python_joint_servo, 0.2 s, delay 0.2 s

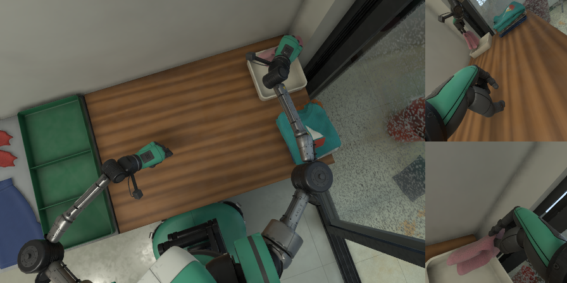R joints 82 57 -66 64 23 -55 72, 713 -566 182, 38 -26 -89, 57 -69 45, 0, tips 6 38 123, 23 49 125, 6 45 63, -10 43 56, -22 42 51. L joints 76 43 -77 107 89 -45 -22, 470 -22 81, 4 -21 -98, -21 95 -21, 17, tips 15 -24 124, 15 -70 125, 6 -43 74, -10 -40 66, -21 -39 60. Torso joints 202. Base. Camera 301 -155 1164, 16 -5 -99, -32 -95 0
right.servo_j([1.433, 0.988, -1.144, 1.110, 0.394, -0.966, 1.262])
right.gripper.move(0.000)
right.move_thumb(0.006, 0.038, 0.123)
right.move_index(0.023, 0.049, 0.125)
right.move_middle(0.006, 0.045, 0.063)
right.move_ring(-0.010, 0.043, 0.056)
right.move_little(-0.022, 0.042, 0.051)
left.servo_j([1.333, 0.747, -1.344, 1.872, 1.560, -0.782, -0.381])
left.gripper.move(0.017)
left.move_thumb(0.015, -0.024, 0.124)
left.move_index(0.015, -0.070, 0.125)
left.move_middle(0.006, -0.043, 0.074)
left.move_ring(-0.010, -0.040, 0.066)
left.move_little(-0.021, -0.039, 0.060)
torso.move(0.202)
base.move(0.000, 0.000, 0.000)

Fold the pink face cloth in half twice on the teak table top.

right.servo_j([1.434, 0.988, -1.144, 1.110, 0.394, -0.967, 1.261])
right.move_thumb(0.017, 0.051, 0.120)
right.move_index(0.020, 0.037, 0.119)
right.move_middle(0.006, 0.045, 0.062)
right.move_ring(-0.011, 0.042, 0.057)
right.move_little(-0.021, 0.041, 0.051)
left.move_thumb(0.015, -0.023, 0.124)
left.move_index(0.015, -0.069, 0.125)
left.move_middle(0.007, -0.043, 0.074)
